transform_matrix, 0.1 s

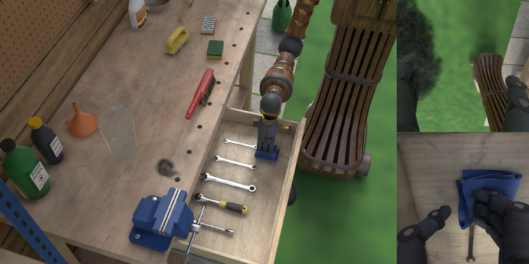R 514 -292 31, -2 1 -100, 100 7 -2, 34, tips 0 -27 145, 23 25 146, 0 25 146, -23 25 146. L 435 370 454, 0 0 -100, 0 -100 0, 126, tips 0 76 145, 23 -74 147, 0 -74 147, -23 -74 147. Camera 1517 -175 1350, -58 -23 -78, -32 95 -5
right matrix: -0.072 0.997 -0.023 0.514 0.997 0.072 0.009 -0.292 0.011 -0.022 -1.000 0.031; gripper: 0.034; thumb: 0.000 -0.027 0.145; index: 0.023 0.025 0.146; middle: 0.000 0.025 0.146; ring: -0.023 0.025 0.146
left matrix: 1.000 0.000 0.000 0.435 0.000 -1.000 0.000 0.370 0.000 0.000 -1.000 0.454; gripper: 0.126; thumb: 0.000 0.076 0.145; index: 0.023 -0.074 0.147; middle: 0.000 -0.074 0.147; ring: -0.023 -0.074 0.147

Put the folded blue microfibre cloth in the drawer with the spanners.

right matrix: -0.072 0.997 -0.026 0.514 0.997 0.072 0.009 -0.292 0.010 -0.025 -1.000 0.039; gripper: 0.036; index: 0.023 0.027 0.147; middle: 0.000 0.027 0.147; ring: -0.023 0.027 0.147
left matrix: 1.000 0.000 0.000 0.436 0.000 -1.000 0.000 0.370 0.000 0.000 -1.000 0.454
